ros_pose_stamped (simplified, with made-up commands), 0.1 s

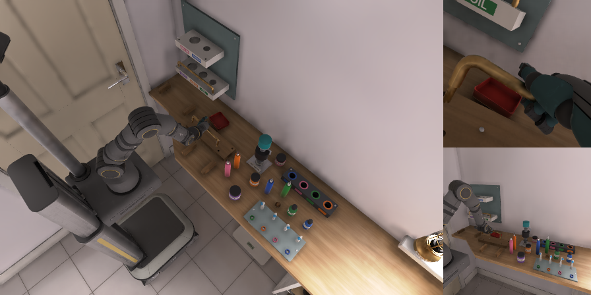R 509 -4 92, 24 32 -92, 97 -13 20, 0, tips 46 84 65, 19 38 47, 4 38 45. Base. Camera 24 -636 1223, 36 37 -86, 72 -69 1
pose: {position: {x: 0.5091, y: -0.0044, z: 0.0922}, orientation: {x: -0.724, y: -0.660, z: -0.197, w: 0.038}}
gripper: {position: 0.0000}
thumb: {thumb_x: 0.0457, thumb_y: 0.0837, thumb_z: 0.0653}
index: {index_x: 0.0189, index_y: 0.0385, index_z: 0.0470}
middle: {middle_x: 0.0039, middle_y: 0.0380, middle_z: 0.0452}
base: {forward: 0.0000, left: 0.0000, turn_left: 0.000}

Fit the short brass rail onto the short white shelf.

pose: {position: {x: 0.5194, y: 0.0257, z: 0.1381}, orientation: {x: -0.721, y: -0.667, z: -0.185, w: 0.028}}
gripper: {position: 0.0002}
thumb: {thumb_x: 0.0459, thumb_y: 0.0837, thumb_z: 0.0653}
index: {index_x: 0.0190, index_y: 0.0405, index_z: 0.0464}
middle: {middle_x: 0.0039, middle_y: 0.0407, middle_z: 0.0437}
